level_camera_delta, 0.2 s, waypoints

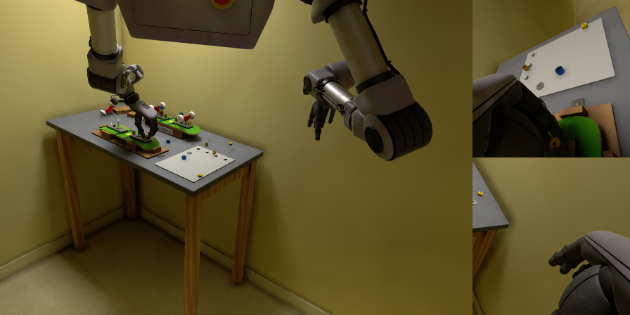R 286 342 979, 0 100 0, 9 0 100, 96, tips 15 -12 123, 26 105 124, 5 106 125, -16 106 122, -40 102 103. L -321 502 1211, -1 100 1, -99 -1 13, 8, tips 15 -35 124, 21 -59 126, 5 -56 126, -11 -40 58, -27 -37 54. Base. Camera 1348, 4 43 90, 100 -8 0

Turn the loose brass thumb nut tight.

R500500499 L498500496500445500501t500499500i500500500m500500500r500500500l500500501 B500500500
